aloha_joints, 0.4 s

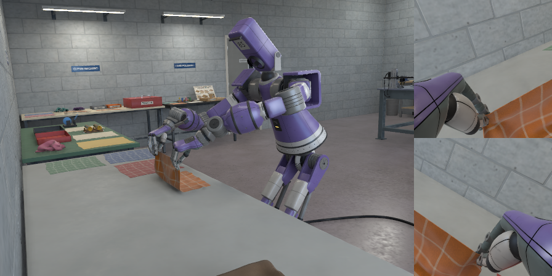R joints 76 29 -43 91 30 -59 37, 668 -102 920, 25 20 -95, 95 12 28, 0, tips 14 45 123, 22 51 126, 3 49 126, -13 47 122. L joints 115 44 -106 85 55 -20 62, 673 135 917, 20 -36 -91, -95 16 -27, 0, tips 14 -48 122, 22 -53 127, 3 -45 124, -13 -47 122. Torso joints 410. Base. Camera 1193 1342 1257, -47 -86 -18, -87 49 -5
[2.003, 0.777, -1.846, 1.481, 0.966, -0.353, 1.076, 0.00, 0.014, -0.048, 0.122, 0.022, -0.053, 0.127, 0.003, -0.045, 0.124, -0.013, -0.047, 0.122, 1.320, 0.511, -0.757, 1.582, 0.532, -1.025, 0.642, 0.00, 0.014, 0.045, 0.123, 0.022, 0.051, 0.126, 0.003, 0.049, 0.126, -0.013, 0.047, 0.122, 0.410, 0.000, 0.000, 0.000]

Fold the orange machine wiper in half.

[1.746, 0.882, -1.592, 1.649, 0.470, -0.396, 1.297, 0.00, 0.020, -0.075, 0.106, 0.019, -0.028, 0.115, 0.005, -0.036, 0.119, -0.013, -0.047, 0.122, 1.151, 0.575, -0.738, 1.774, 0.323, -0.937, 0.758, 0.00, 0.020, 0.077, 0.106, 0.019, 0.028, 0.115, 0.005, 0.038, 0.119, -0.013, 0.047, 0.122, 0.409, 0.000, 0.000, 0.000]
